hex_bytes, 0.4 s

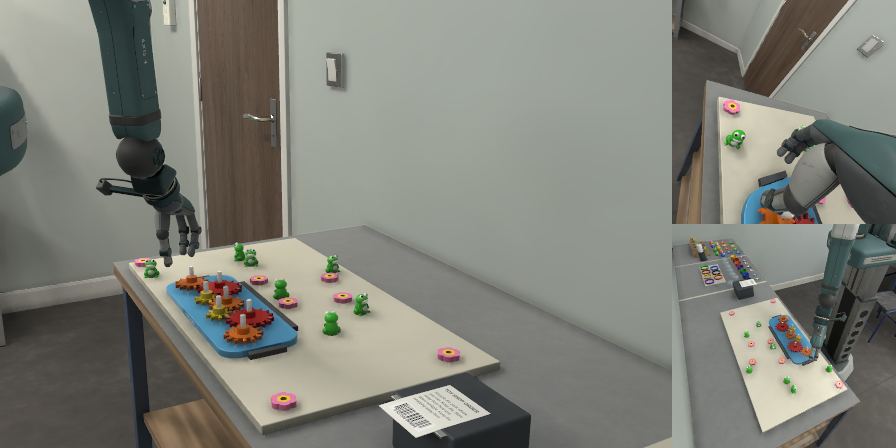R -297 426 1316, 0 100 0, 35 0 94, 50, tips 15 15 125, 24 79 125, 6 79 125. Base. Camera 503, 0 27 96, 100 0 0

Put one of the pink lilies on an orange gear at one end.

BC0A2D82080B80064B78D800800800800800800800800800800800800
